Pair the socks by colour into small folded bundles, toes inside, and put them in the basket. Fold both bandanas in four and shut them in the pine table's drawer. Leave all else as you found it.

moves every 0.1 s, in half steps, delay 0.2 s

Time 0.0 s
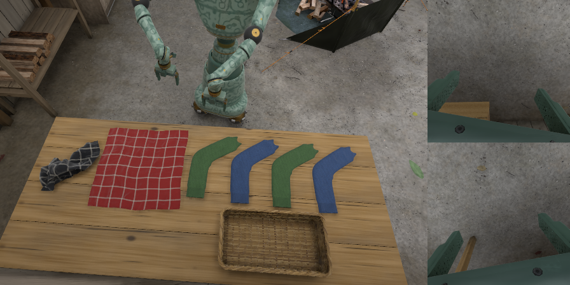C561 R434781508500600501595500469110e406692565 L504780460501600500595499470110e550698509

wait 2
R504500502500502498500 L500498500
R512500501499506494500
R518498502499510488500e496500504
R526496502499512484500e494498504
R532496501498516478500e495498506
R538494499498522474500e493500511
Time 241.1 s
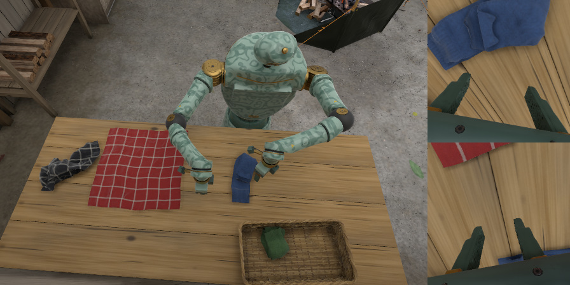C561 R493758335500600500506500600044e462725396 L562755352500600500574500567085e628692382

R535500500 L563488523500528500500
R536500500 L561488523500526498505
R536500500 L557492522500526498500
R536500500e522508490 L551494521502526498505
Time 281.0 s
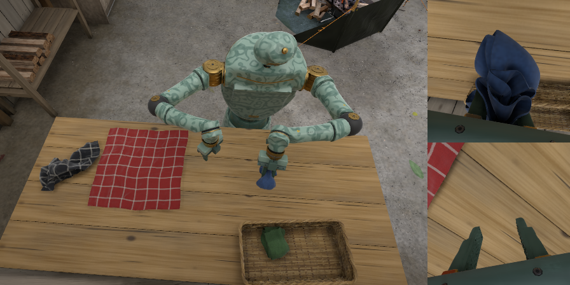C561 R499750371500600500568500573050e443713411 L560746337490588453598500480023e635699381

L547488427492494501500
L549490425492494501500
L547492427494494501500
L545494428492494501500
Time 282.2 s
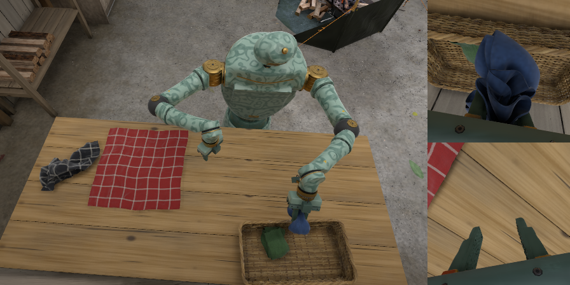C561 R499750371499600500568500573050e443713411 L585744293495581441600500491023e637708380

L513522460494496501500
L507524473494496501500
L503530484
L501538492
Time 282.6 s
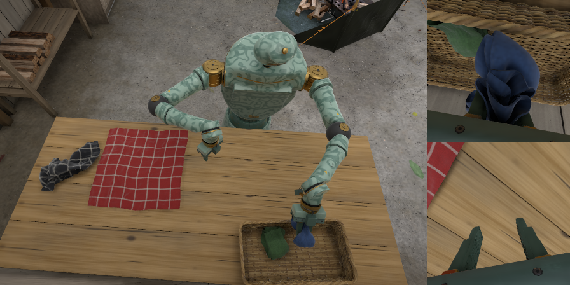C561 R499750371499600500568500573050e443713411 L589750283496578438600501495023e629712378

L503544496500500500500
L502550498
L500548500
L500546500502500498500
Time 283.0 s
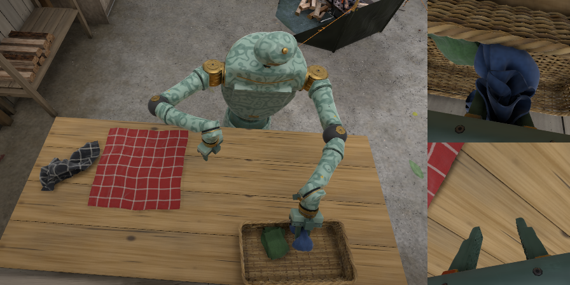C561 R499750371499600500568500573050e443713411 L590759281496578438600501495023e628717378

L500536500
L498532500502500500500
L500526500
L500524500
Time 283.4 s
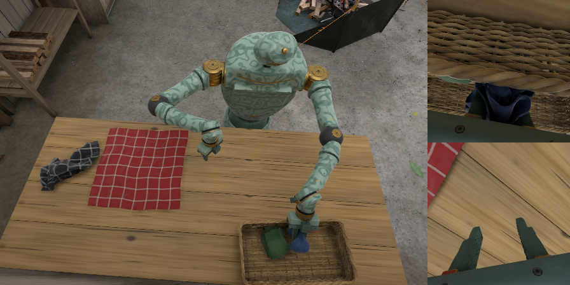C561 R499750371499600500568500573050e443713411 L590767281497579439600500495023e627721378

L502520500502500500500
L500514502
L500508502
hold
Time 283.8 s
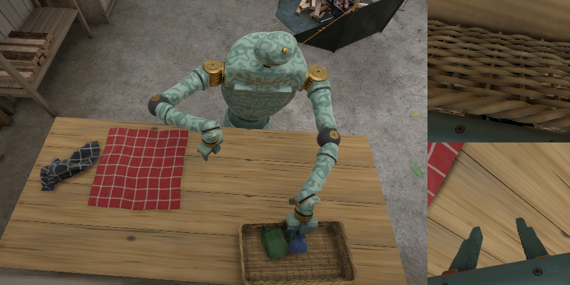C561 R499750371499600500568500573050e443713411 L590772281496580440600501494023e625723378

hold
L500506500498500498515
hold
hold
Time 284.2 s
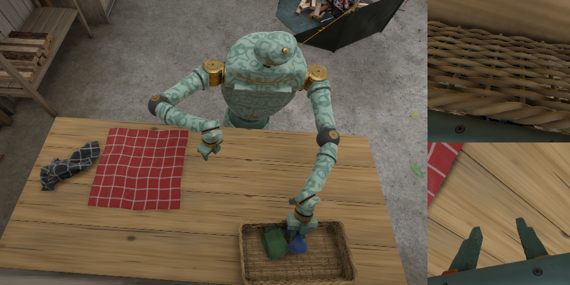C561 R499750371499600500568500573050e443713411 L589772281495580441600502495023e624724378

hold
hold
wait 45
L500502502498500498515
hold
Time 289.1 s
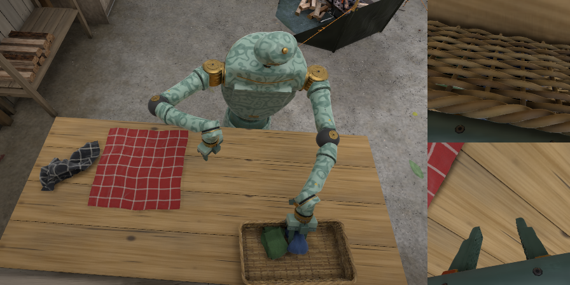C561 R499750371499600500568500573050e443713411 L590772281496580441600502495038e624724378

hold
hold
L500502500496502497516
hold
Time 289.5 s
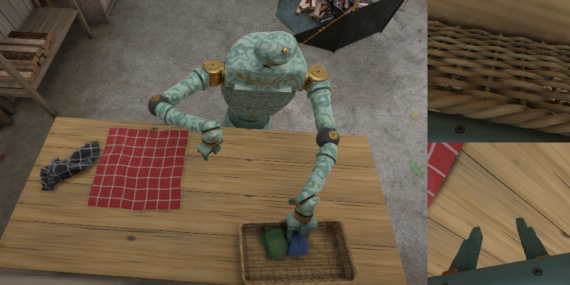C561 R499750371499600500568500573050e443713411 L590772281496580441600502495053e624724378

L500502502498502498515
hold
L500500502498500498516
hold
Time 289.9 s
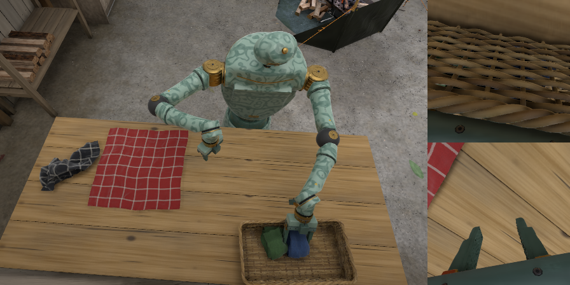C561 R499750371499600500568500573050e443713411 L590772281496580441600502495084e624724378

L500498502
L500494502496502497500e508490499
L500486502e510488500
L500474502
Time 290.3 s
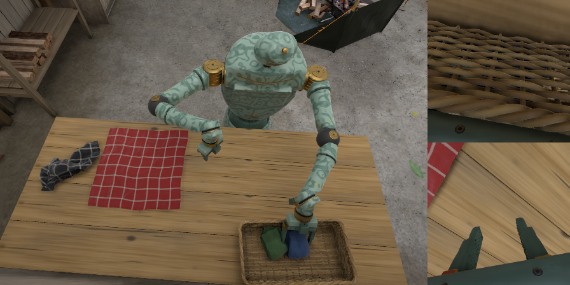C561 R499750371499600500568500573050e443713411 L590772281496580441600501495100e625724378

L500464502498500500500
L500454502498500500500
L502450502498500500500
L501448504
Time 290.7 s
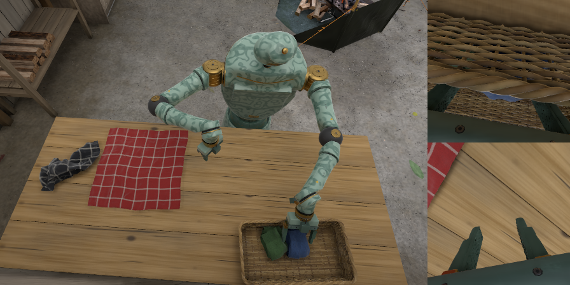C561 R499750371499600500568500573050e443713411 L589767281496580439600501495100e626721378

L499448504500500500497
L499444508504500501500
L498442512508500499493
L499434518512500500500
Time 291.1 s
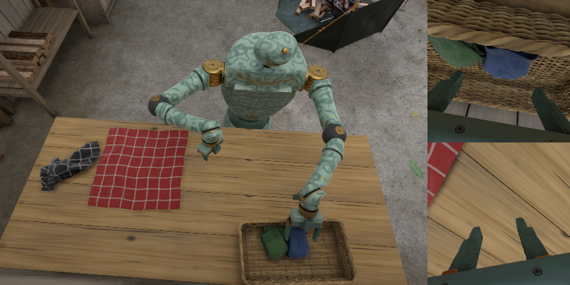C561 R499750371499600500568500573050e443713411 L590756282496579439600500495100e628716378

L498434524513500498490
L498442526513500498500
L495456528514500498492
L491472531516500501500
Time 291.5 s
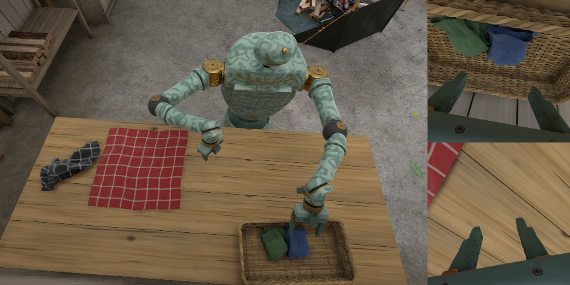C561 R499750371499600500568500573050e443713411 L589742286497585447600500495090e625707378

L488484533516500499493
L486488536516500499500
L481490541518500499493
L476494545518500499500e487482504
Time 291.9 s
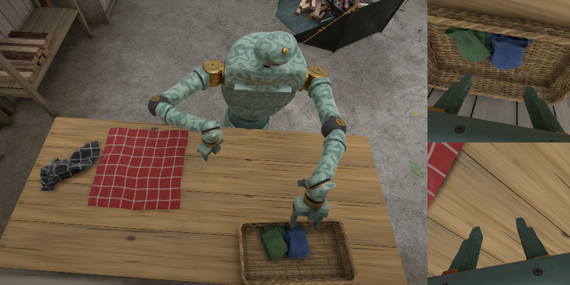C561 R499750371499600500568500573050e443713411 L587738291497590456600500495075e622704379

L472494548518500499492e487484504
L469494552518500499500
L469498550518502499500
L480500533
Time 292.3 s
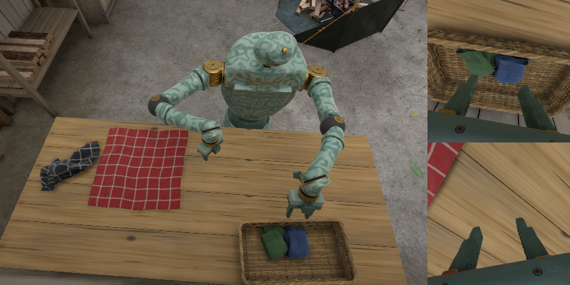C561 R499750371499600500568500573050e443713411 L581736302498595469600501495060e619701379

L494498513504500499500
hold
L500498500
hold
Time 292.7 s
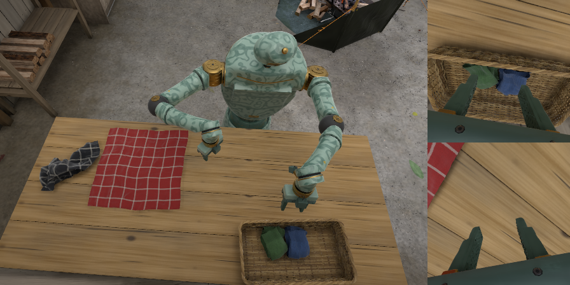C561 R499750371499600500568500573050e443713411 L579736306499597474600500495060e618701379

hold
L498504502499512496500
L496508499497526491497
L496510499498532489500
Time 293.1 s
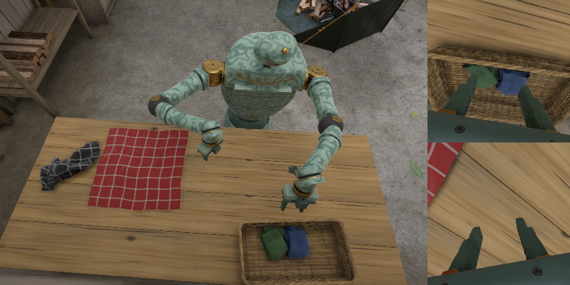C561 R499750371499600500568500573050e443713411 L578736306499597474600500494060e618701379

L496508499498532489500
L496508499498532487500
L494508497498532487500
L494508497498532489500
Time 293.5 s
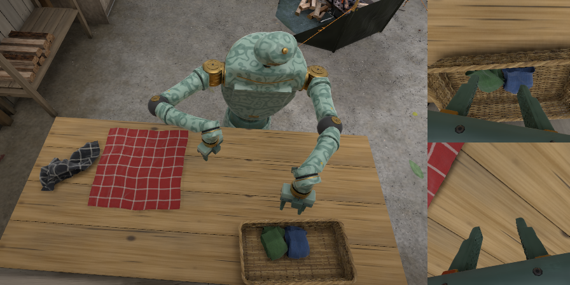C561 R499750371499600500568500573050e443713411 L577739306500596473595491469057e617703379

L496508497496532489497
L496508499496532489500
L496510499498532489500
L496510499498532489500
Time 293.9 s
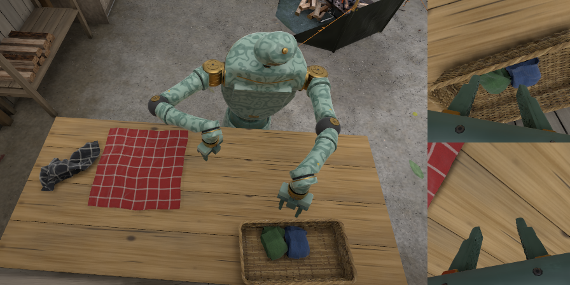C561 R499750371499600500568500573050e443713411 L576741305501595470583482448054e616704379

L496508497498532487497
L496508497498532489500
L494508499496532489500
L494508499496532489500
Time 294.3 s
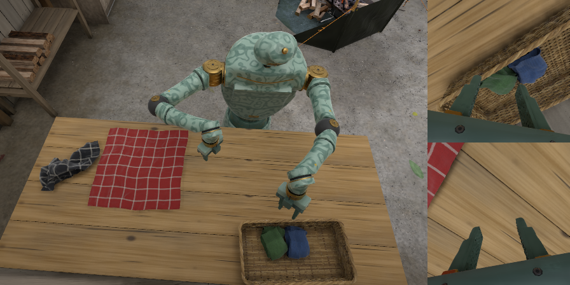C561 R499750371499600500568500573050e443713411 L575743304502595469569476432051e616706379

L496508499498532489500
L494508499498532489500
L496508497498530487496
L496508497498530487500
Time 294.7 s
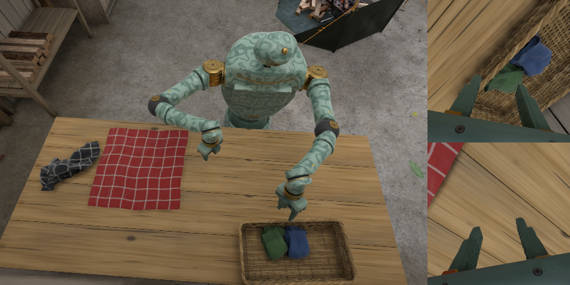C561 R499750371499600500568500573050e443713411 L574745304502594467547470417051e617708378

L494510499498532489500e504502499
L494508499496532489500
L496508499496532489500
L494508499498532489500
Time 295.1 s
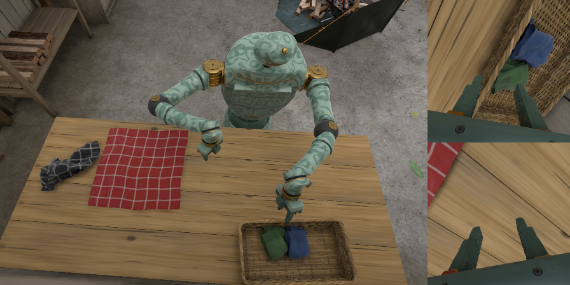C561 R499750371500600500568500573050e443713411 L573747303502594465527466410047e616709378

L494508499498530489497
L496504499499518494500
L500500500498506498500
hold
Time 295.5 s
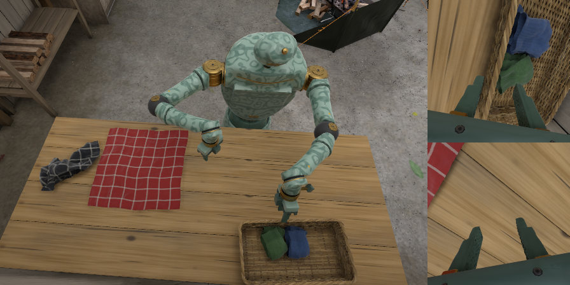C561 R499750371499600500568500573050e443713411 L572749303501593463503463407044e617711378

L500498502500500500500
hold
hold
hold
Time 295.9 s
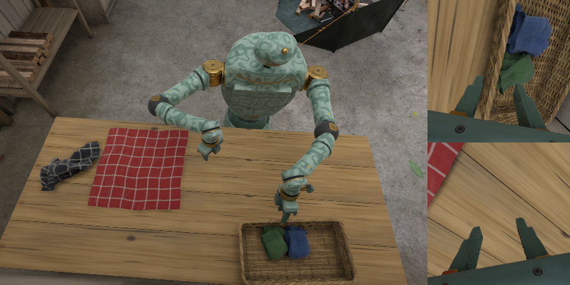C561 R499750371499600500568500573050e443713411 L572749303501593463502463407044e617711378

L501512496
L501524492
L500532490
L500530490
L500530490
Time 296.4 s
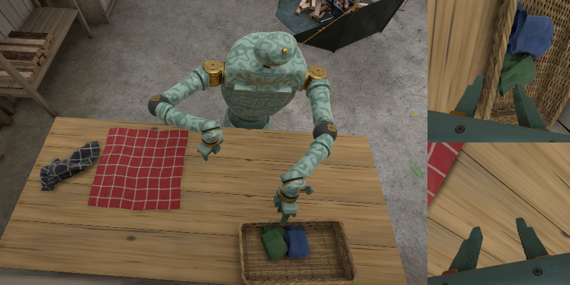C561 R499750371499600500568500573050e443713411 L572753301501593463502463407044e616712378

L500530490
L500530488
L498530487
L498530489
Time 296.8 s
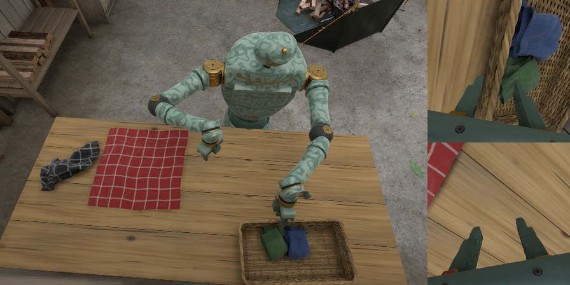C561 R499750371499600500568500573050e443713411 L572759299501593463502463407044e614715378

L499528492
L501516494
hold
hold
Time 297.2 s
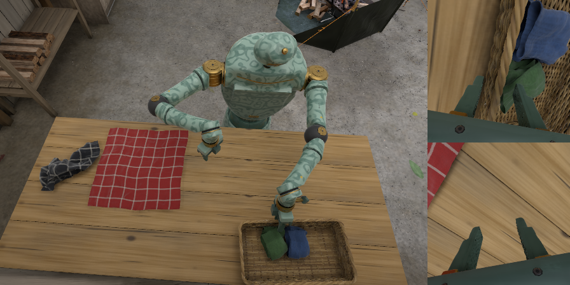C561 R499750371499600500568500573050e443713411 L572766297501593463502463407044e609718379

L500498502
L500500502500500500494
hold
hold
hold
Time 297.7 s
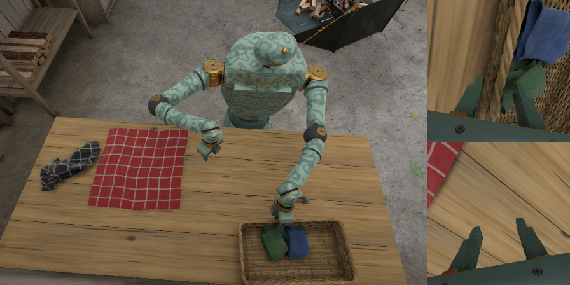C561 R499750371499600500568500573050e443713411 L572766296501593463502463407037e609718379

L500498502500500500494
hold
L500498500500500500495
hold
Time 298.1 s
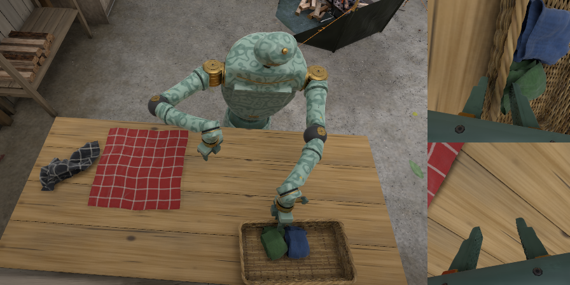C561 R499750371499600500568500573050e443713411 L572766297501593463502463407032e609718379

hold
hold
L500498502500500500494
hold
